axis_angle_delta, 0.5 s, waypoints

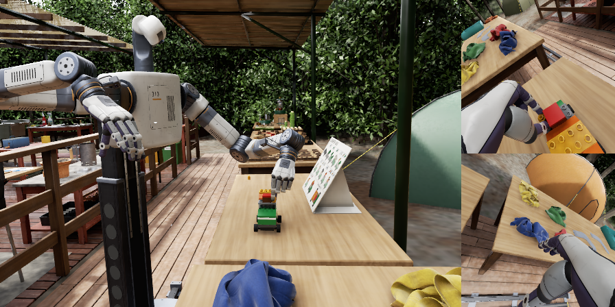R 360 -450 356, 0 0 -100, 100 0 0, 96, tips 15 -12 123, 21 106 124, 4 106 125, -13 107 122, -28 104 102. L 520 96 125, -20 -6 -98, -22 98 -1, 7, tips 15 -30 124, 16 -58 126, 7 -45 63, -10 -43 56, -22 -41 51. Base. Camera 967 -1036 468, -47 87 -15, 88 47 -4

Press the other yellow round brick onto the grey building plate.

right position: -0.1 0.0 0.0
left position: 0.0 0.0 2.6; rotation: 0.69 0.20 -0.69 0.5; gripper: 1.7; thumb: 0.0 0.6 0.0; index: 0.0 -1.1 0.0; middle: 0.0 0.2 0.6; ring: 0.0 0.1 0.7; little: 0.1 0.2 0.6
base: 0.0 0.0 0.0
